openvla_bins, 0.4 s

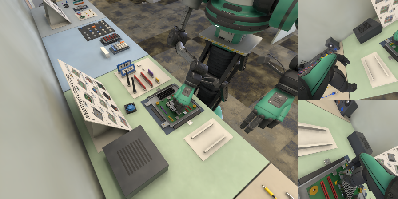R 156 49 774, -15 58 80, -46 67 -58, 5, tips 15 32 124, 16 60 125, 7 45 63, -10 43 56, -22 42 51. L 361 75 542, 4 61 79, 73 -56 39, 68, tips 16 -5 125, 23 -88 126, 6 -89 126, -10 -40 66, -21 -39 59. Base. Camera 703, -5 -61 -79

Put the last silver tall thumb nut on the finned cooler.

128 128 128 124 149 112 0 128 128 128 128 128 128 128 128 128 128 128 128 128 128 128 128 128 128 128 128 128 181 128 128 128 128 128 128 128 128 128 128 128 128 128 128 128 128 128 128
